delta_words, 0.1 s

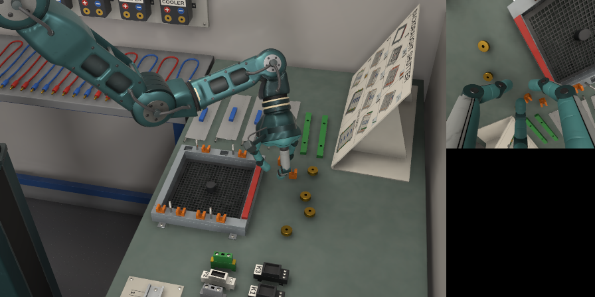R 90 914 978, 0 100 0, -25 0 97, 31, tips 0 -24 152, 20 12 153, -21 12 153. Base. Camera 1022, -2 66 75, 100 4 0

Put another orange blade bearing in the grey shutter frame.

R right 0 tipaway 0 open 1t500499500i501500500m500500500 B505500506
